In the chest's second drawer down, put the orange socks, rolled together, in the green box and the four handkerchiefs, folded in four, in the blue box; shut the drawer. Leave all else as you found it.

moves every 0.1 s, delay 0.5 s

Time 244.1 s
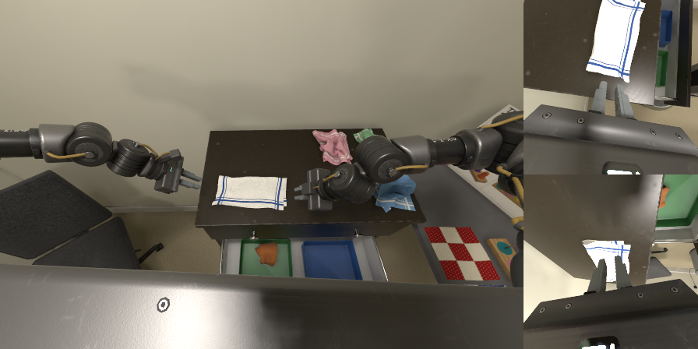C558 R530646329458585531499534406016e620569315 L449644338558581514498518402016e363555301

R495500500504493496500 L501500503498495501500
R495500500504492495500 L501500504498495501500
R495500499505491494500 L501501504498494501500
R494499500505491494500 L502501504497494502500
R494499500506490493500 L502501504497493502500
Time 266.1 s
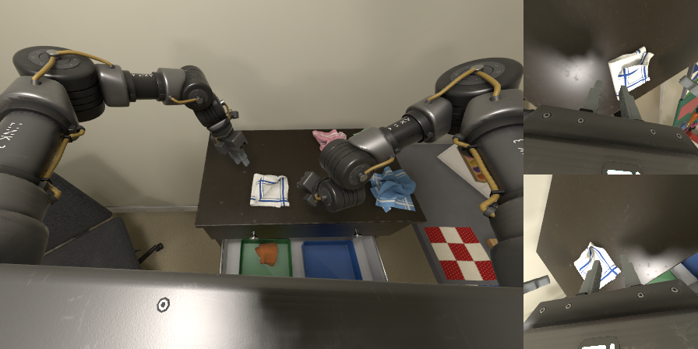C558 R536645333484585550577543452034e593555330 L486644358538590478573456448027e418555336

L514506497492512494496
L513506497493511495500
L512507498494509496497
L510507498496506497500
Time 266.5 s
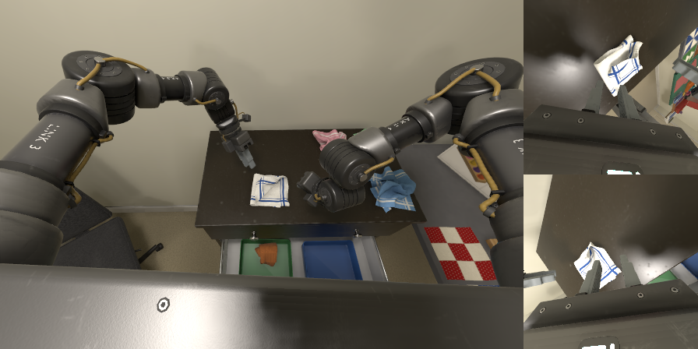C558 R536645333484585550577543452034e593555330 L493646356540580456554441441027e434558337

L508507499498504498500
L506508499
L505509499
L505510499500500500500
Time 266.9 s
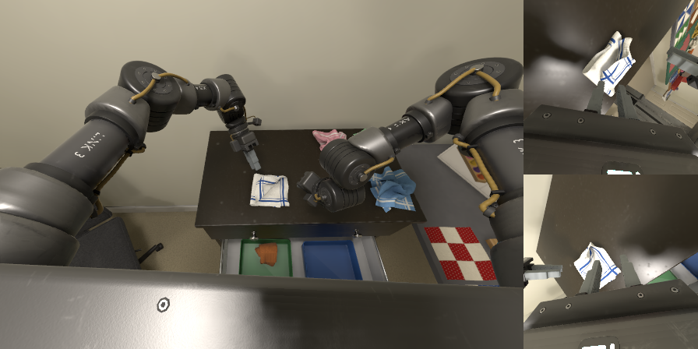C558 R536645333484585550577543452034e593555330 L498649355538573444541432439022e452564335

L504511499
L504511500
L504511500
L503509500
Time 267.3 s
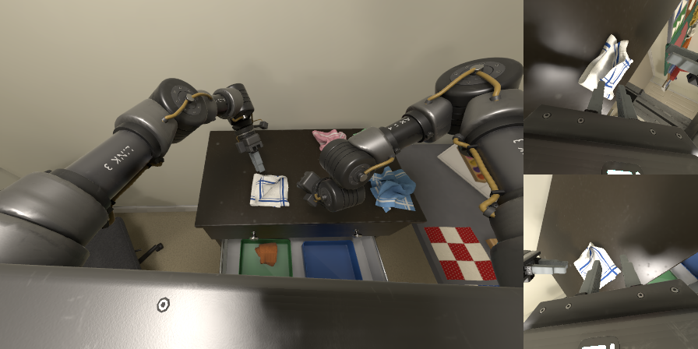C558 R536645333484585550577543452034e593555330 L501652355537571440537429439022e459569333

L502507500
L501504500
hold
hold
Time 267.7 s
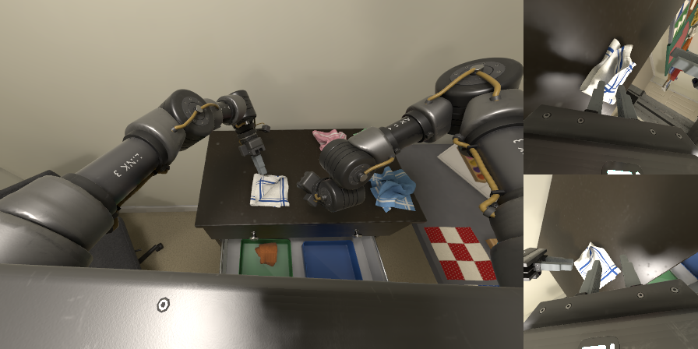C558 R536645333484585550577543452034e593555330 L503656355537571439536429439022e461574331

hold
L501500498
L502501496
L504501493
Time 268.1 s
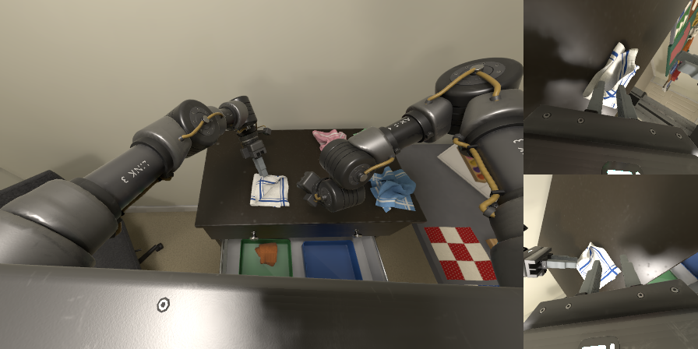C558 R536645333484585550577543452034e593555330 L503658355537571440536429439022e463576330

L504501492
L505500492
L504501492
L504501493
L503501494
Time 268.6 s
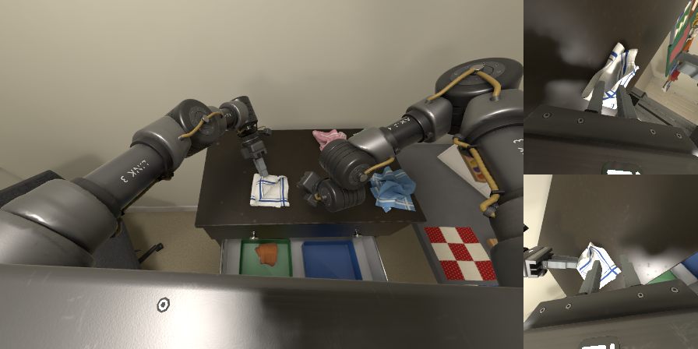C558 R536645333484585550577543452034e593555330 L504659354537571440536429439022e462576331

hold
hold
hold
L500499500500500500490
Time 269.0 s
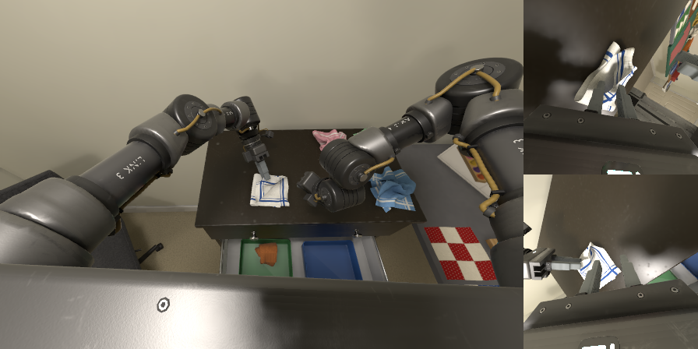C558 R536645333484585550577543452034e593555330 L506659351537571440536429439022e461574332

L500500500500500500490
L500500500500500500490
L500500499500500500494
L500500499500500500494
L500500500500500500495
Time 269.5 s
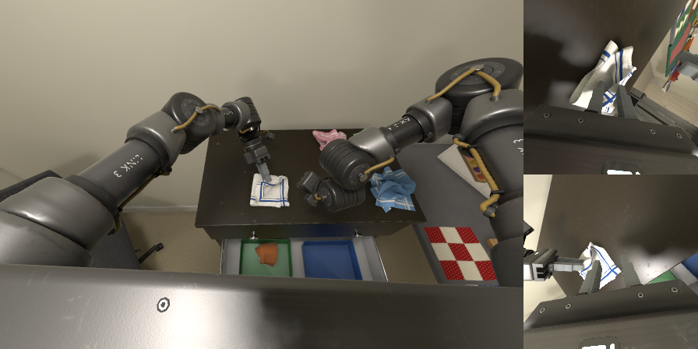C558 R536645333484585550577543452034e593555330 L507659350537571440536429439022e461574332

hold
hold
hold
hold
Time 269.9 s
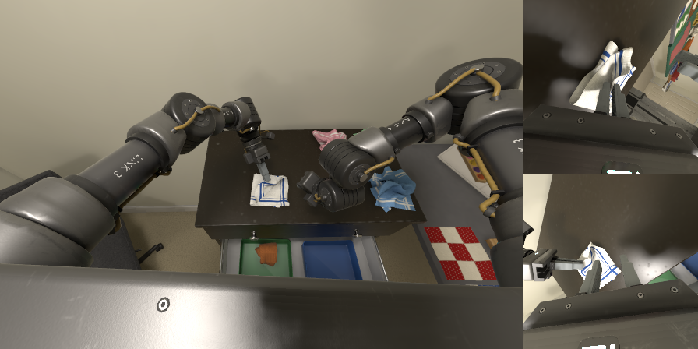C558 R536645333484585550577543452034e593555330 L507659350537571440537429439003e461573332

hold
hold
L501498499501499501500
L501496499503498502500
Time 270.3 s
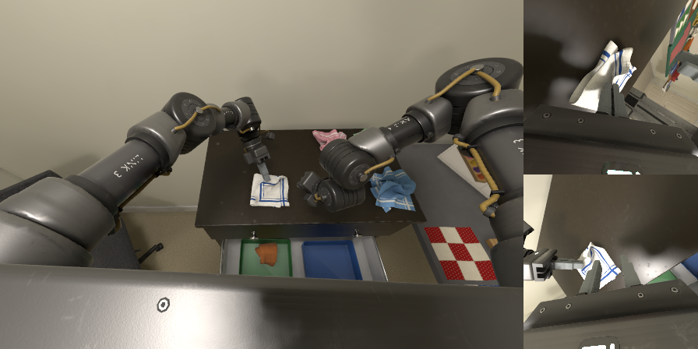C558 R536645333484585550577543452034e593555330 L507659350537571440536429439002e461574332

L502493499504498503500
L502491498505498504500e490486506
L502491497506498504500
L502491498506498504500
L502492499505498503500
L502493499504499502500
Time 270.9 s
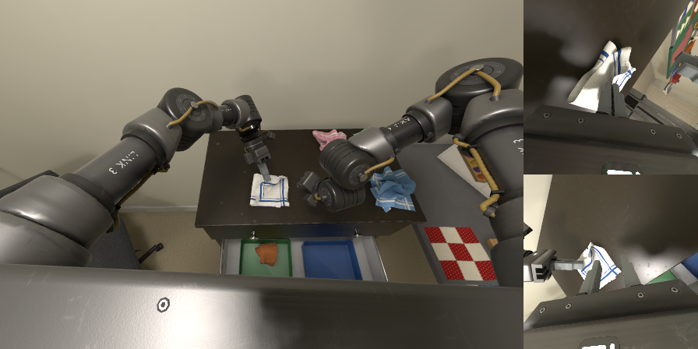C558 R536645333484585550577543452034e593555330 L507658350536573443539432438002e458570333

hold
hold
hold
R500500499 L500500500500499501500
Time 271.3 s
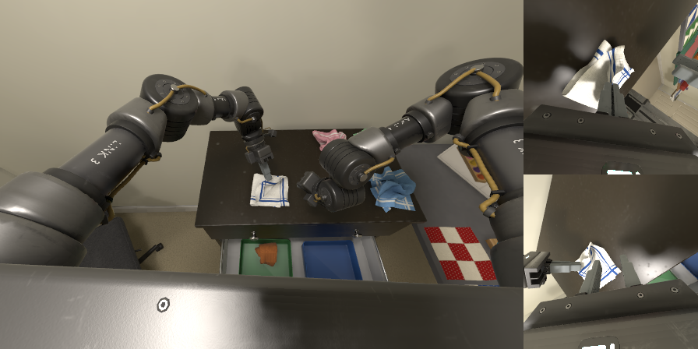C558 R536645333484585550577543452034e593555330 L508655349534579449544439434002e453566335

R501500497500500502503 L500500499501499501500
R501500496500500503500 L500499499502499501500
R502501495500500503500 L501499499502499501500
R502501495500499503500 L502498499502499502500
R502501494500499504500
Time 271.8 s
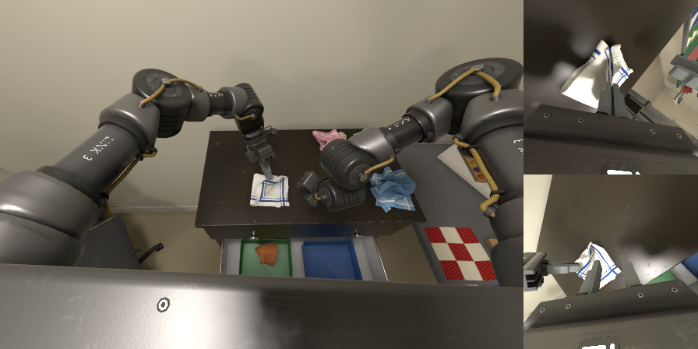C558 R536645333484585550577543452034e593555330 L508654349533581451546441433002e451564336

R502501494500500505500 L501499500502499502500
R502501493500500505500 L502499499502499502500
R502501493501500505500 L502498499503499502500
R501500493501499505503 L501498499503499502500
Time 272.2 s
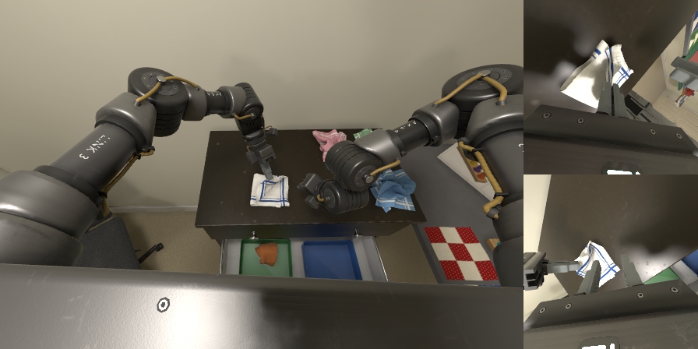C558 R537645331480584550575546453037e599558328 L509653348532583454548444432002e450564336

R502501492500499505500 L501499499503499502500
R502500492500499505500 L501499499503499502500
R502501491500500506500 L502499499503499502500
R502501491500500506500 L502498499503499502500
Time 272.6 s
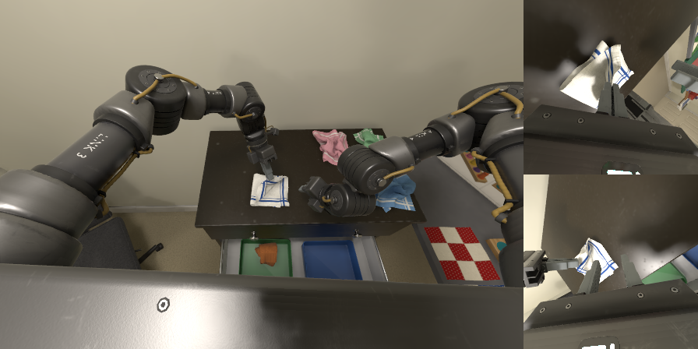C558 R538646329475583550572551453037e608564323 L509653348531585456550447432002e449563336

R502501491500499506500 L502498499503499502500
R502500491501499506500 L501498499503499502500
R502501491501499507500 L501499499503499502500
R503501491500500507503 L501499498503498503500
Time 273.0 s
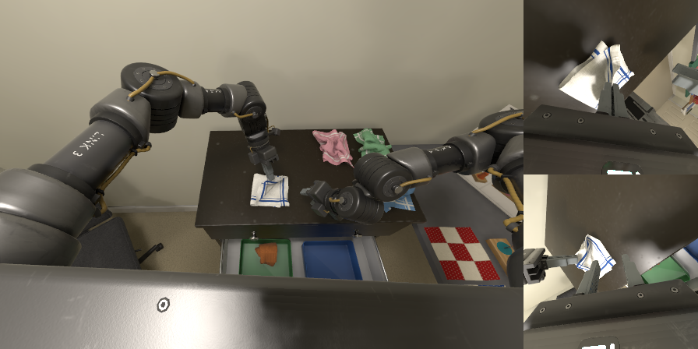C558 R538646326469581550569555454040e620572314 L510652348529587460552451430002e448561337

R503501491500500506500 L502499498503498503500
R502500492501499506500 L502499499503499502500
R502501492501499506500 L502499499503499502500
R503501492501499506500 L501499499503499502500
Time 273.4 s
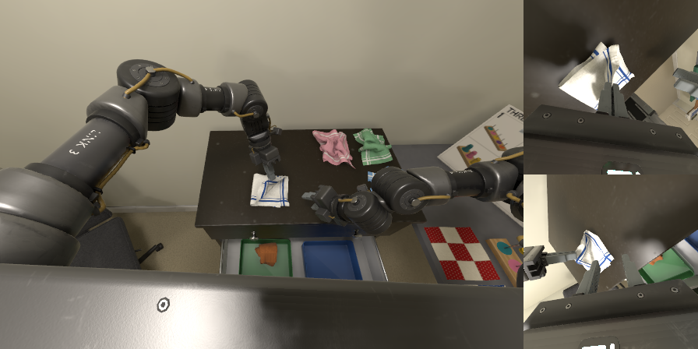C558 R539647323462578550565561454040e632582300 L510652348527589464555455429002e447560337

R503501491500500506500 L502499499503499502500
R503501491500500506500 L501499499503499502500
R502501492500500506500 L502499499503499503500
R502502493501499505503 L501500499503499503500
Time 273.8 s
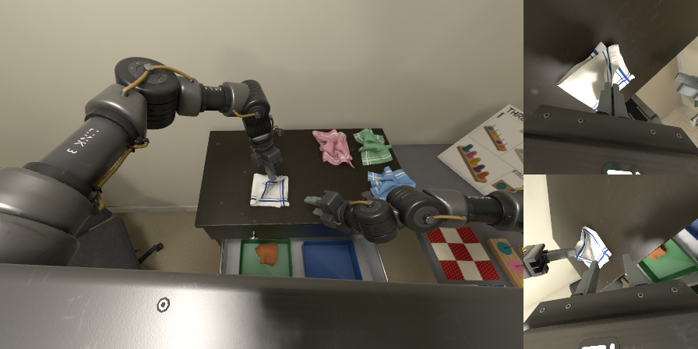C558 R541647319455574550560566455043e640588286 L511652347525592469558460429002e447559337

R502502493501499505500 L501500499503499502500
R502502493500500505500 L501500499503498502500
R502502492501500504500 L501500499503498502500
R501502493502500503500 L501500498502499502500
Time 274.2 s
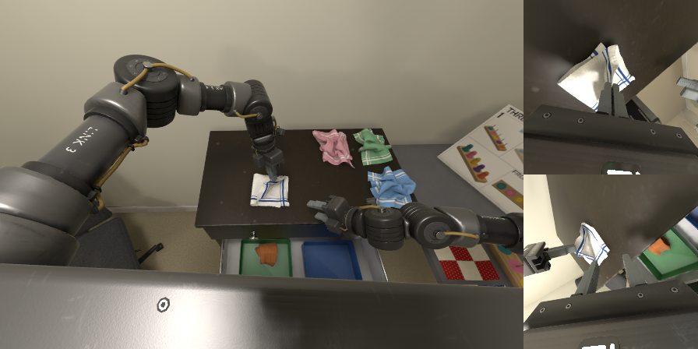C558 R542648316449571550554571455043e644590277 L512651347522594473560465428002e448558337

R502503493503500503500 L501500499502499502500
R503503493503500504500 L502500498502499502500
R503504493503500504500 L502500499502499502500
R502503493503500504500 L502500498502500502500
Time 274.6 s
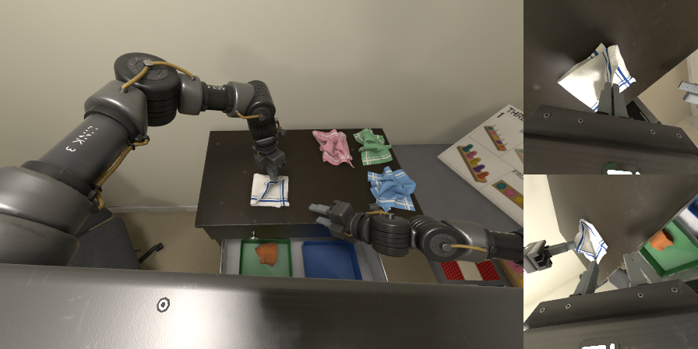C558 R543649313444566550550575456046e647591270 L512651346519595477563470428002e449557337

R502504492503500503500 L501500499502500502500
R503505492503500503500 L501501499503499502500
R503506492504500503500 L501501499503499502500
R503506492504500504500e501502490 L501501499502499502500
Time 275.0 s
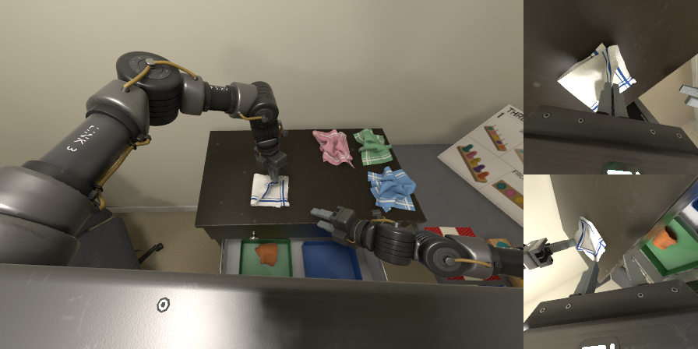C558 R544650310441562552546579459046e648593263 L513651346517596480564474428002e450557337

R503506492503500504500 L501500499502499502500
R503506493503500504500 L501500499502499502500
R502506492503500503500 L501501498502499502500
R502506492503500503500 L501501498502499502500
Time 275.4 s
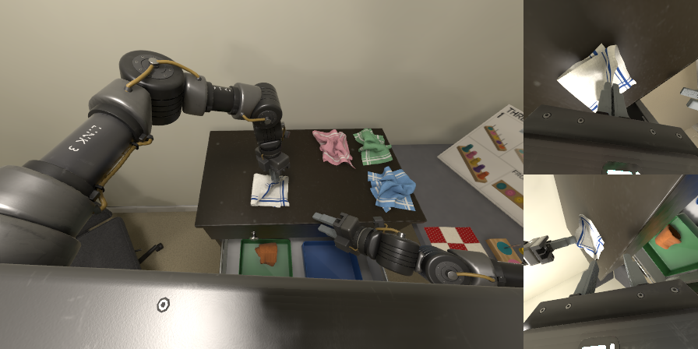C558 R545652307439556555542583463046e649594257 L514652345515598483565478428002e452557337

R503506492503500503500 L501501498502499502500
R503506492503500504500 L501500499502499502500
R503506492503500503500 L501501499502499502500
R503506493503500503500 L501501499502500502500
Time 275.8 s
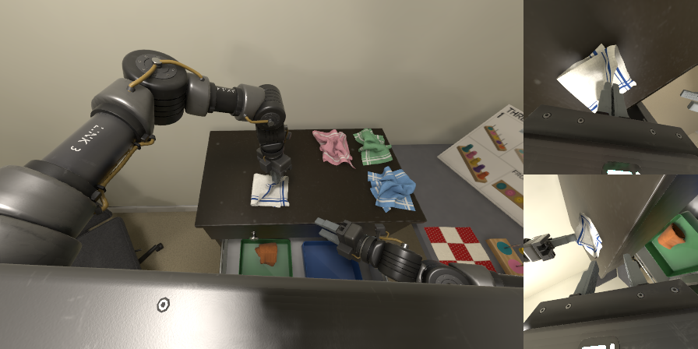C558 R546654304436551557539586466046e649595254 L514652345512598486567481428002e453556336

R502506493503500503500 L501501498502500502500
R502506493503500503500 L502501498503499502500
R502505494503500503500 L502501498503499502500
R502506494502500502500 L502501498503499503500
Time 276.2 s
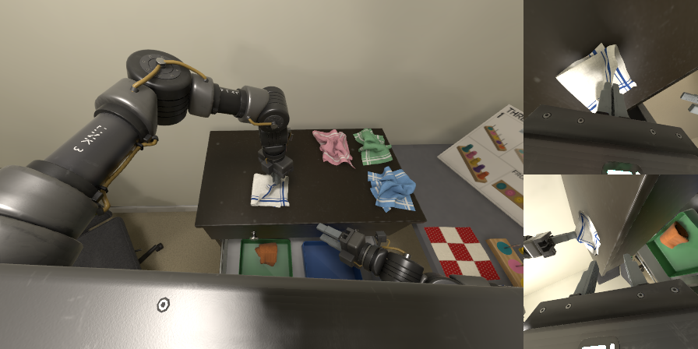C558 R547657301434546559534589469046e649596250 L515652344510599488568485428002e455556336

R502505494502500502500 L501501499502499503500
R502505495502500502500 L502501499502499502500
R501504495502500502500 L501501499503499502500
R501504496501500502500 L501501498503499503500
